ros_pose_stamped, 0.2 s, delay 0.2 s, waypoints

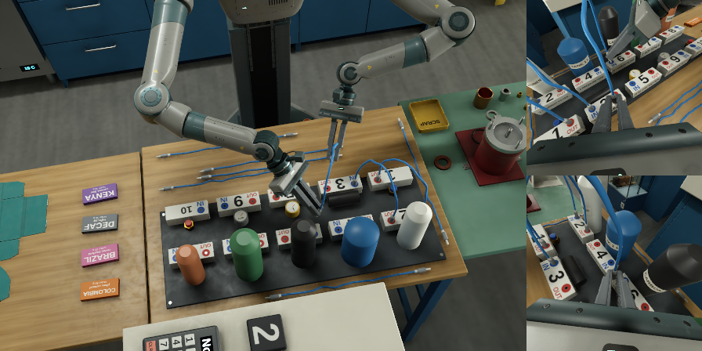R 749 40 924, 47 49 -74, 74 -67 3, 11. L 583 128 939, 66 -31 -68, -44 -90 -2, 12. Base. Camera 1499 -174 2326, -54 5 -84, 16 99 -5
right_pose: {position: {x: 0.7491, y: 0.0401, z: 0.9243}, orientation: {x: -0.848, y: -0.386, z: -0.338, w: 0.133}}
right_gripper: {position: 0.0109}
left_pose: {position: {x: 0.5829, y: 0.1284, z: 0.9391}, orientation: {x: 0.891, y: -0.214, z: 0.392, w: 0.081}}
left_gripper: {position: 0.0118}
base: {forward: 0.0000, left: 0.0000, turn_left: 0.000}

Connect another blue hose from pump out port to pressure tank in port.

right_pose: {position: {x: 0.7812, y: 0.0915, z: 0.9103}, orientation: {x: -0.838, y: -0.349, z: -0.386, w: 0.164}}
right_gripper: {position: 0.0000}
left_pose: {position: {x: 0.6280, y: 0.1116, z: 0.9082}, orientation: {x: 0.886, y: -0.199, z: 0.409, w: 0.087}}
left_gripper: {position: 0.0003}
base: {forward: -0.0006, left: -0.0007, turn_left: 0.000}
